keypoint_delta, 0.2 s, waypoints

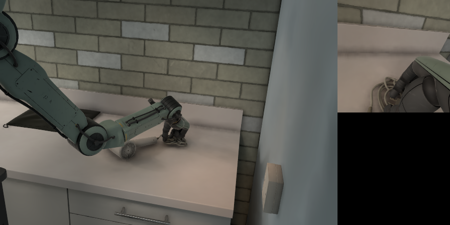R 28 646 1339, -30 91 29, 70 0 72, 7, tips 19 38 149, 21 75 150, 8 53 90, -13 48 80. Camera 671, 2 37 93, 100 -4 0

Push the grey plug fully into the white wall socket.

R497505495494499494507499507t500495500i499508500m500500500r500500500
